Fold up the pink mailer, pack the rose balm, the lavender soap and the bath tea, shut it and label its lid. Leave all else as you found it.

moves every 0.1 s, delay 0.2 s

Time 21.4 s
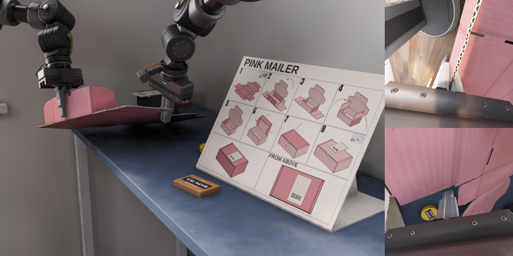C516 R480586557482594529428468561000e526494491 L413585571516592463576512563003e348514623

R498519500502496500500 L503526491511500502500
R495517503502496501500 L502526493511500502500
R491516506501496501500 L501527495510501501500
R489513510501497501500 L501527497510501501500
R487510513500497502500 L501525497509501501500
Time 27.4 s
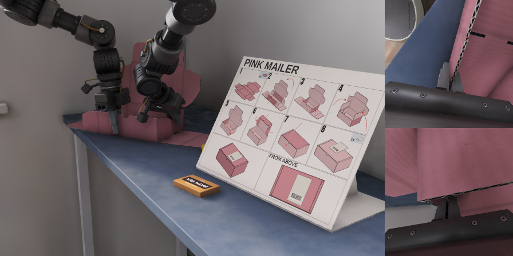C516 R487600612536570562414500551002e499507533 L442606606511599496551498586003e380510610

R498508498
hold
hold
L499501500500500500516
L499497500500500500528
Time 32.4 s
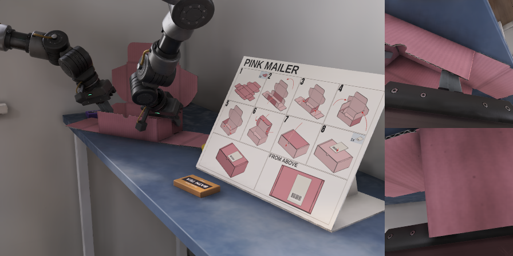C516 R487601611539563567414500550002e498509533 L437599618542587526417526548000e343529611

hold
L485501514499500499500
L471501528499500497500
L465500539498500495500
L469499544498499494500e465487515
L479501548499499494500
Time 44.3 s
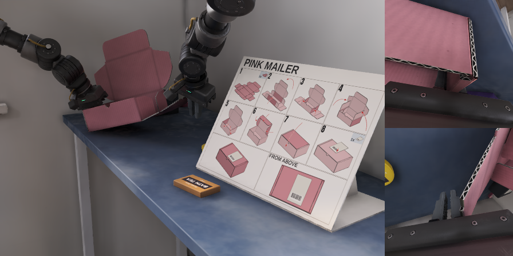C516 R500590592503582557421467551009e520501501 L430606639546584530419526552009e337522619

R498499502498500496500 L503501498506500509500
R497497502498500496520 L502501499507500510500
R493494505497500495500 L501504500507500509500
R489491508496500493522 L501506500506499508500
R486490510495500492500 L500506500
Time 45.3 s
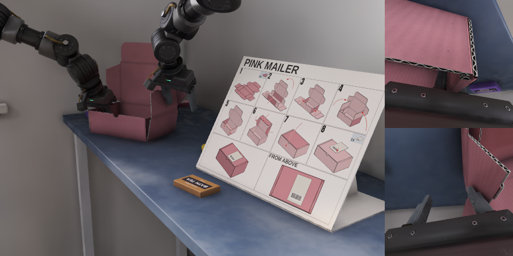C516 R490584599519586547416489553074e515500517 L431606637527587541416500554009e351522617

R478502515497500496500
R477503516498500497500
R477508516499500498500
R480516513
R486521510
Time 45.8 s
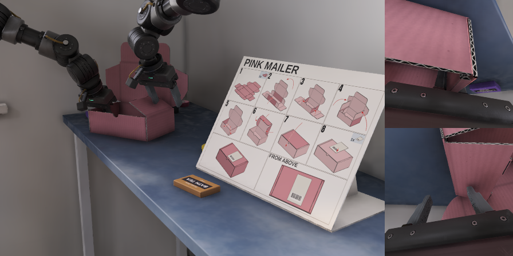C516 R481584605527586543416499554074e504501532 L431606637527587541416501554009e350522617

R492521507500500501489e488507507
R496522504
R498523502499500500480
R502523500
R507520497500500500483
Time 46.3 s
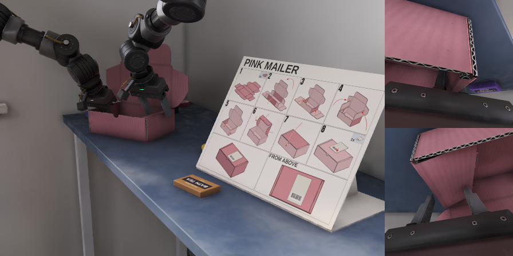C516 R473594610527586543416500554056e496506537 L431606637526587541416500554009e351522616

R508514496
R507509496
hold
R503502499
hold
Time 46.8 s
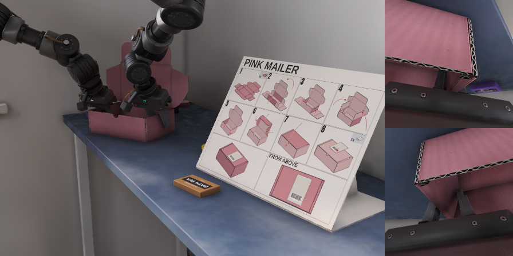C516 R476601608527586542416500554034e495510535 L431606637526587541416500554009e351522616

hold
R503499500499500500486
R504498499500500500475
R504497499500500500500
R504498499
hold
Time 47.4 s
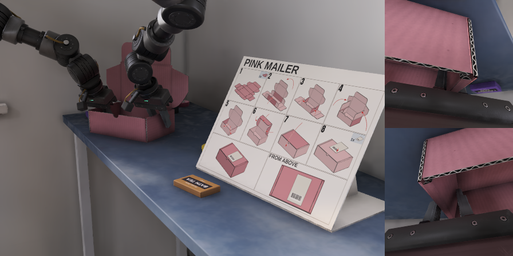C516 R476601608526587543416499554024e495509535 L432606637527587541416501554009e351522616

R499501501
hold
R499500501500500499497
hold
hold
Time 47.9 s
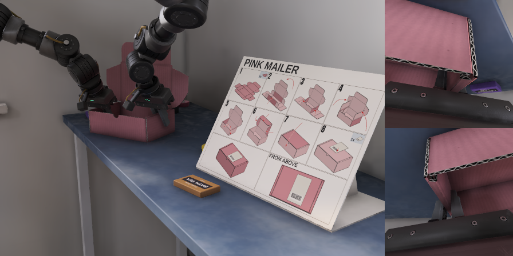C516 R477600607527587542416500554010e496509534 L431606637527587541416500554009e351522616

R499507501
R499512502
R499516501499499501500e494504503
R499521501
R499523501
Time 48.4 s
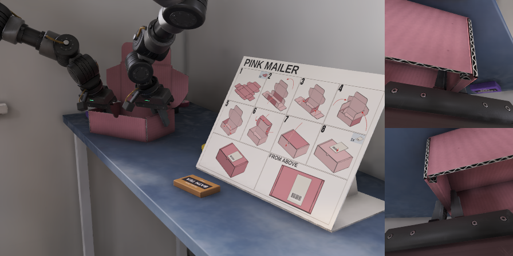C516 R478600607528586543416500554009e496509534 L431606637527587541416500554009e351522616

R499524501
R499522501
R499520501
R499518501
hold
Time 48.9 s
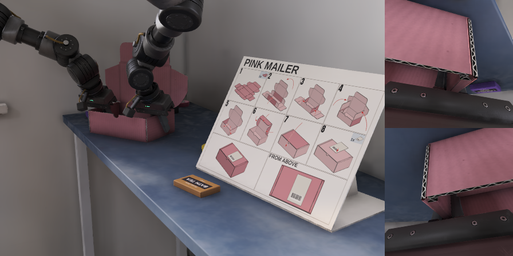C516 R478605607527586542416500554010e494511535 L431606637527587541416500554009e351522616

hold
R499518501
R499520501
R499520501
hold
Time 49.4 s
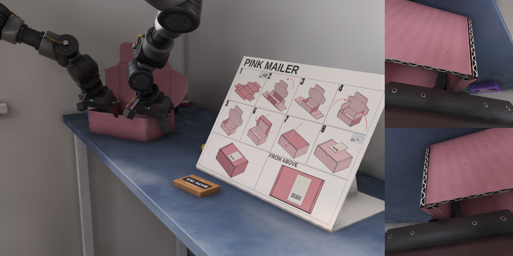C516 R478606607527587542416501554009e493512535 L431606637527587541416500554009e351522616

hold
R502508489501504500495 L507502497501504500500
R505498478501508500500e513502485 L515499492501509500500
R510496470501511500500e515502482 L524498489501512499500
R512496468501512500500 L528498487500513499500e520492499
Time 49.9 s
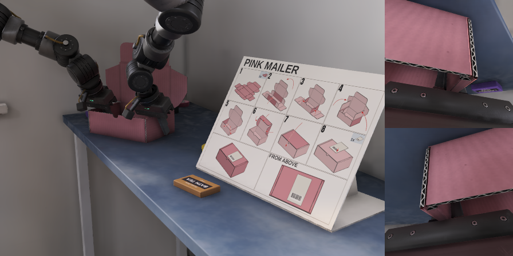C516 R477606604528587540418500557009e494512534 L432606636528587541418500557009e351522616

R512497463500514500500 L531499484500514500500
R511498463500515500500 L533499484500515500500
R510500464500515500500e506517469 L533501484500515500500
R510501465500515500500e502523463 L534501484500515500500
R509500466501515500500e497526460 L533500483500515500500
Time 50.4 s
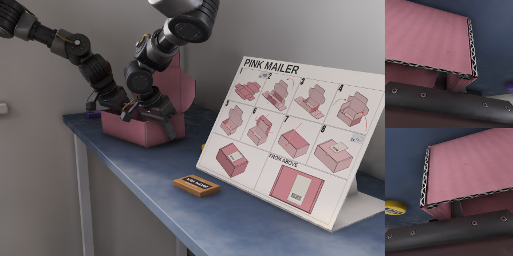C516 R484605587538587532435500576009e500516523 L448605628538587532435500576009e361519615

R508499469501513500500e494525462 L531500483501513500500
R507499473500511500500e492523466 L526500484501511500500
R505500479500509500513e491518472 L521500488500509500513
R502499489500505500500e494511483 L512500494
R500498496500502500525e496506490 L504497498500501499526
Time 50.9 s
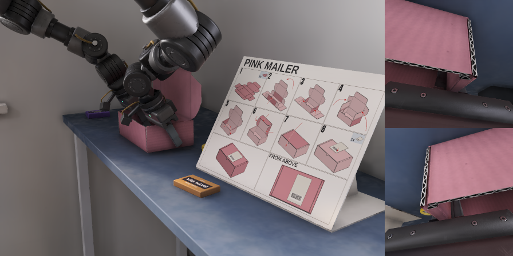C516 R489605571545587522456500590009e498529504 L464605620545587522456500590009e376516609

R499489500500498500500e497505492 L500482499
R498479500500494500512e494508487 L498465500500500500519
R498468499500488500500e490513481 L492454500
R496464497500483500510e480520477 L485454498500500500504
R495467495500483500500e468525477 L483458499500499500500
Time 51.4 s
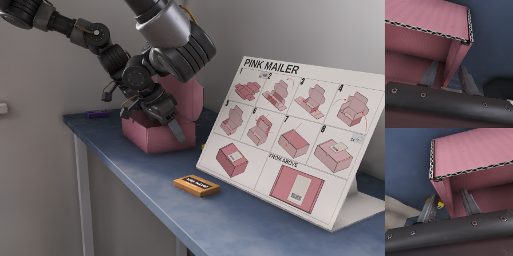C516 R489599569544587523453500588048e495533496 L466596619546587520459500591043e376512611

R493474493500485500500e453531479 L484464501499498501500
R492478491500486500516e434534481 L486467503499497502500
R495484487499487500500e420532486 L486468503499496503500
R497488484497488500500e410525499 L485468503498496503500
R498492482497489501500e414515509 L486472504498497502503
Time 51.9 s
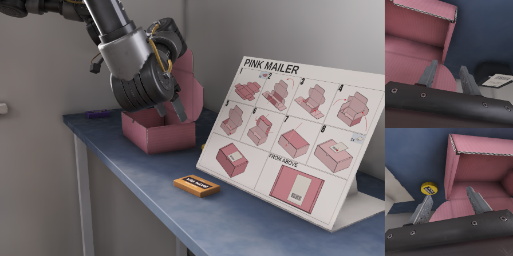C516 R486585566535587534432499573072e474547485 L459577619544587521457500590047e368505622

R497497488e452506500 L491484503499498501500
R498499496499498500500e493502484
Re511501477 L501500500
Re513499477
Re513500480
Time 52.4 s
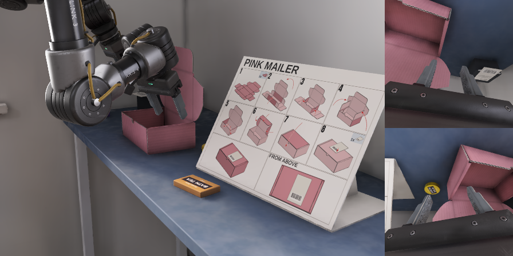C516 R485582559529589535422501562074e443555483 L453566621541589521453501588050e366500626

R499499500e512499481
Re512499482
Re512499484
Re512498486
Re515498485
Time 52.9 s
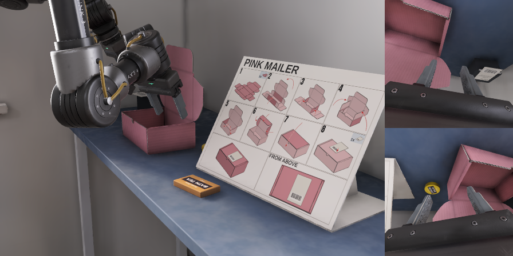C516 R485582559529589535422501562074e448554473 L453566620541589521453501588050e366499626

Re519497482
Re523496479
hold
R499500496500499500517e520495481 L500498500500500500503
R501496487499494501500e473502495 L493485503500498501500
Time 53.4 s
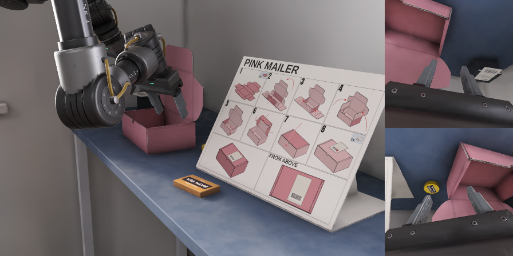C516 R485581560529589536422500562074e451554470 L453566620541589521453501588050e366499626

R503493476498488501500e419507517 L485470507499496502500e497477512
R500495475497489501500e424504520 L484471507e497475512
R498498485e474500506 L489485505499498501500
R501500496e513500490
Re522500487
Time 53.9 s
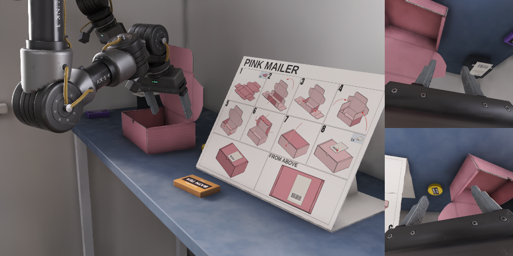C516 R485579552522590537414500551091e430554472 L448556622539589522449501586053e365493629

Re521499490
R501500498500499501517e515500494 L499498500
R500497485499494501500e482500509 L489484506500499501500e497480508
R502496468497488502500e457499521 L480468511499497502504e494457516
R502498469497489502500e466498517 L475459516499495502500e490443519
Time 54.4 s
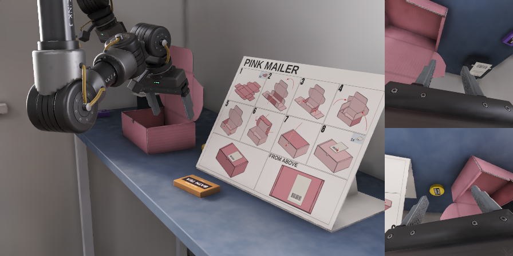C516 R487580550521591537413500549091e438554468 L448556623538590522449501586053e365492630

Re490499505 L474459517498494503507e486440516
R503501495499499500500 L474458519498494503500e483437513
R502501498 L474458520498495504500e479437509
Re501500498 L479471515498497503500e485456504
L489486508e493478501
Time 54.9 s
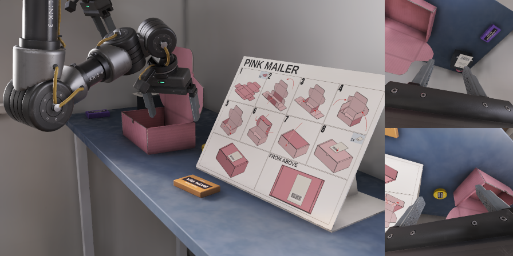C516 R488579541515592536408500539108e426554474 L435535631532592523441500581060e359464638

Le499498500
hold
R501501500
hold
hold
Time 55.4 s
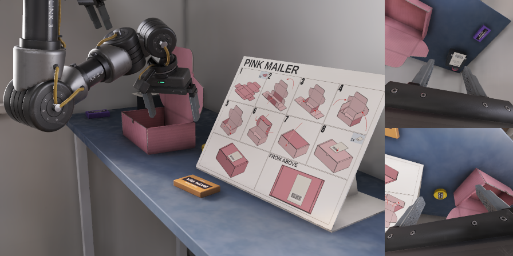C516 R488579541515592536408500539108e426554473 L431529634530593522440500580060e355453639

hold
R499499500 L499499499
L499499499
R500500500
hold
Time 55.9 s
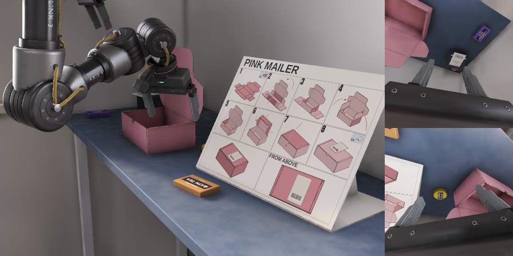C516 R487579541515592536408500539108e426554473 L431529634530593522440500580060e355453639

hold
B501500498
B503500490
B506500479
L502501499 B509500466
R502501499 B511500455
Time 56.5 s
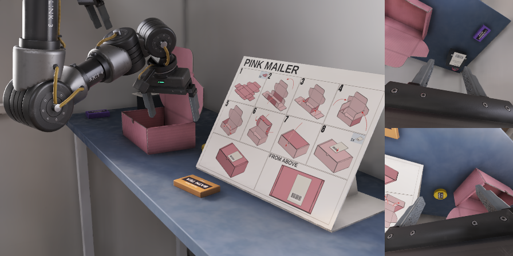C516 R487579541515592536408500539108e426554473 L432529634530593522440500580060e356453639

B513499444
L502500499 B516499435
B518499428
B520498421
L501500500 B521498415
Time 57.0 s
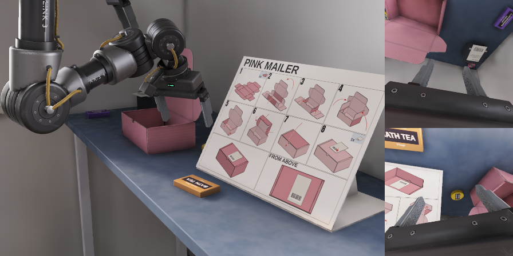C516 R497579527521592533415500553108e425554470 L457529628533593517454500589060e382453645

R501500499 B522498413
B522498412
B522498412
B522498414
B521498418
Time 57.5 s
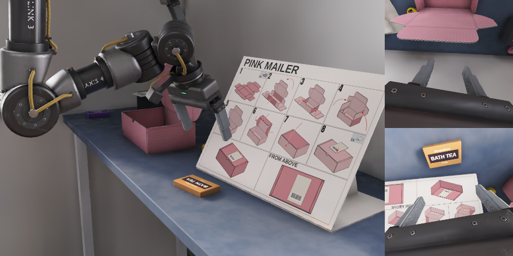C516 R507579500529592526434500575108e422554466 L497529608536593507480500598060e431453645

B520498422
B518498430
B516498439
R499500500 B514498449
L498499501 B511499461
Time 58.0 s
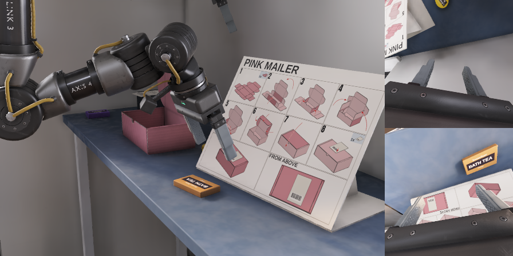C516 R509579471535592517457500590108e418554462 L529529578537593497508500600060e476453632

R499499501 B508499472
R500499502 B505499483
L498499503
hold
hold
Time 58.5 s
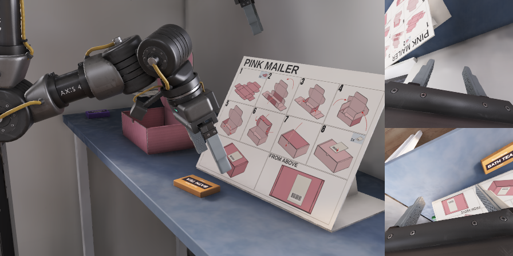C516 R507579457537592512470500595108e416554460 L542529560536593492522500598060e496453621

hold
hold
hold
hold
hold
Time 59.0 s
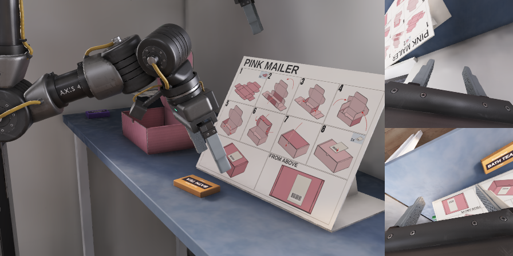C516 R507579458537592512470500595108e416554460 L541529561536593492522500598060e496453622

L499500504500499500505 B500500500
L495502522500496500500e492491515
L490504542500493501511e483489531
L487505554499491501500e477497540
L486507556499491502500e474504542
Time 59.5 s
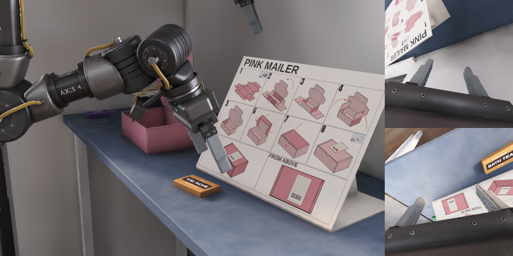C516 R508579457537592512469500595108e416554460 L541529564536593493519500598065e495452624

L486508554499491502500e473506539
L486509552500491501500e472506536
L485511551500490501500e471508534
Re500499500 L484511551500490502500e470507532
L484512552500491502500e468506530
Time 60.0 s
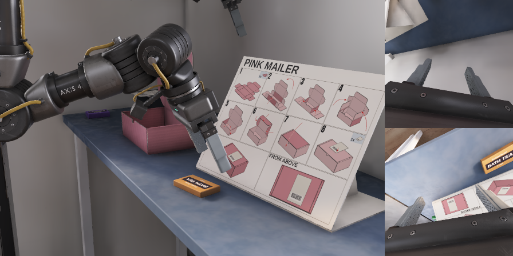C516 R508579458537592512470500595108e416554460 L534533592535594497503502600071e481453645

L483514552500491501500
L484514551500491501500
L483516550500491502500
L483517549500491502500
L482518549500491501500
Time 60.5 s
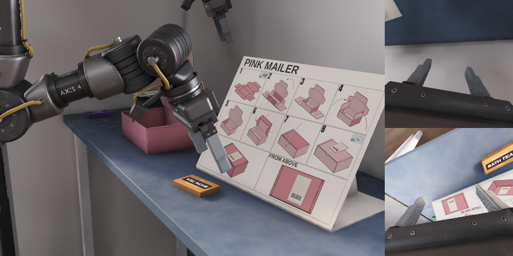C516 R508579458537592512470500595108e416554460 L525540620533594503486502599071e463457661

L482519549500491501500
L482521548500491501500e472505513
L482522547500491501500
L482522547500491501500
L481524545500491501500
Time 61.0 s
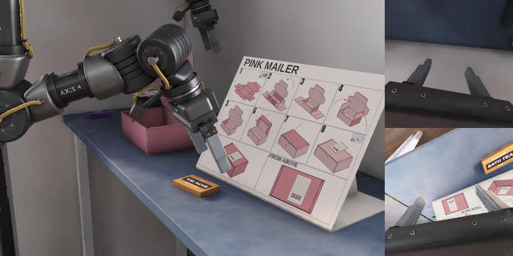C516 R507579458537592512470500595108e416554460 L515550645529595507470502595071e447462670

L481525545500491501500
L482526545500491501500
L482527544500492501500
L482528543500492501500
L482528542500492501500e497508500
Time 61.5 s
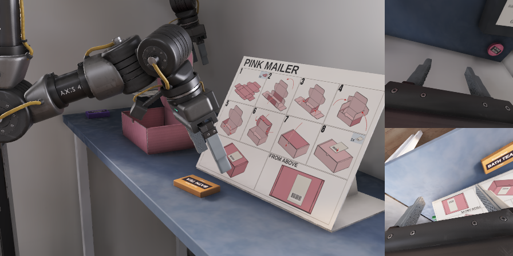C516 R507579458537592512470500595108e416554460 L506563670526596511454502589071e435467674

L482530542500492501500
L482531541500492501500
L481532540500492501500
L482532539500492501500
L482533538500492501500
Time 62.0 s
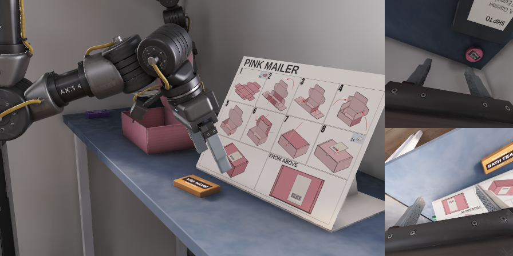C516 R508579458537592512469500595108e416553460 L496579692521597514442501581071e434473673

L483532536500493501500
L490519522501496500500
L496507508501498500500
hold
hold
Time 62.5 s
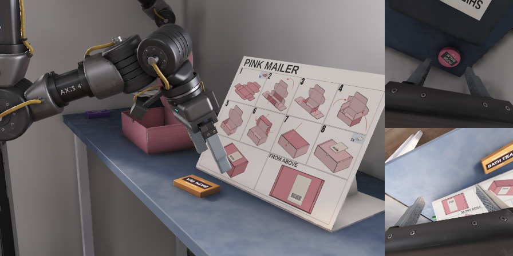C516 R508579458537592512470500595108e416553460 L487595711518597516432500574071e439485669

hold
hold
L501500500
L502500499
hold
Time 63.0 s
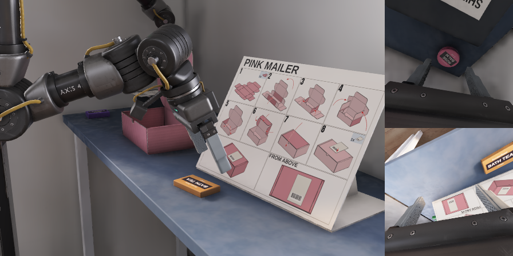C516 R508579458537592512470500595108e416553460 L487595711518597517432500573071e439485669

hold
hold
hold
L504516504
L508530506
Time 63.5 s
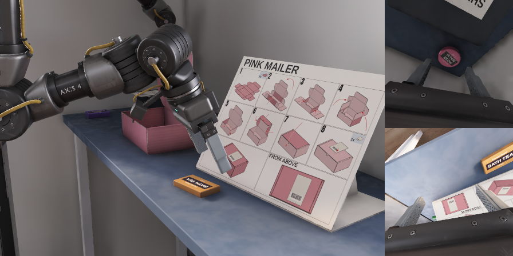C516 R508579458537592512470500595108e416553460 L488595710518597517432500573071e439485669

L508531503
L504522501500500500497e514525483
L500513500e507515490
L499507500
L499503500
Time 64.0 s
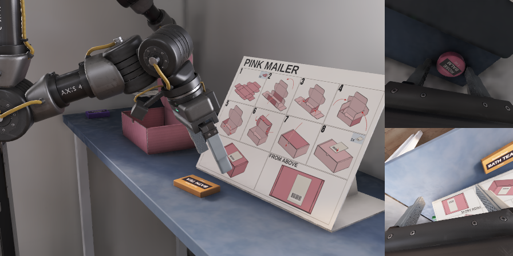C516 R508579458537592512470500595108e416554460 L490607712518597516432500573071e448498660

L500502500500500500497
L500501500
L500501500500500500497
hold
L500499500501500500497
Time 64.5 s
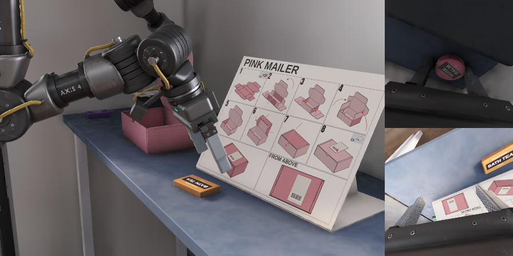C516 R508579458537592512470500595108e416554460 L490608712518597516432500573062e449502658

L500499500
L500498500500500500497
L500497500
L500492500500500500497
L500480500
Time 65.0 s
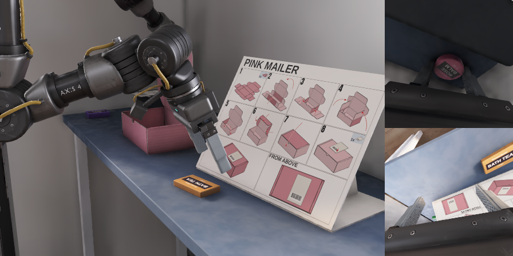C516 R508579458537592512470500595108e416554460 L490608712518597516432500573057e449501659

L501468497
L503462482500504500500
L507460465500508499500
L511460456500509499500
R499500499500500500497 L512462455499509499500e484470512
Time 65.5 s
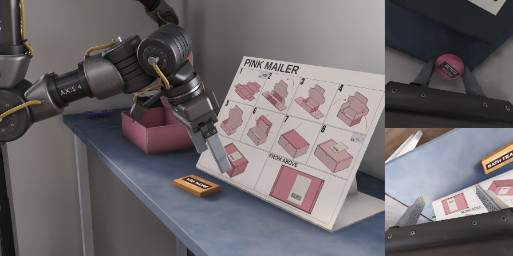C516 R508579458537592512470500595108e416554460 L491594708519597516435500576057e442487667

R496501500500500501500 L513464454499510499500e487474508
R492502501499500502500 L513465453500510499500
R489502502499500502497 L514466453500510499500
R488501501499500502500 L514467452499510499500
R489502502500500503497 L515469452499510499500
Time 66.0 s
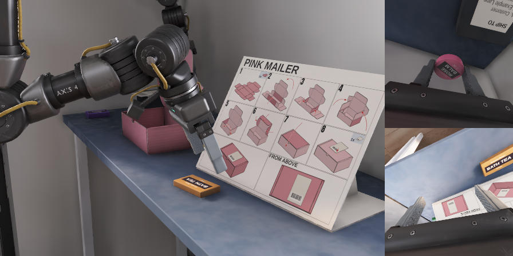C516 R505579458536593511470500595102e415554458 L498575684524596513449501586057e432471674

R490502501500500503500 L517470451500510499500
R490502502499500503497 L518472450500511499500e515490497
R489502502 L518473451500511499500e520489495
R489502501499500502497 L517473449500511499500e523489494
R489502502500500503500 L518474449500511499500
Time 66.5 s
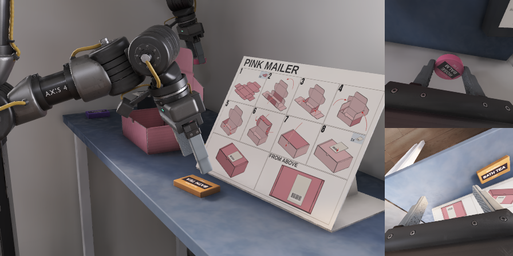C516 R499580459531595509470500595096e410553452 L506559659528596508466502594057e434466674

R489502501500500503497 L518477449500511499500
R489502501499500502500 L520478448500511499500
R490502502499500502497 L520480448500511499500
R489502502499500503500 L520481447500511498500e538488480
R489502501500500503497 L520482447500511498500
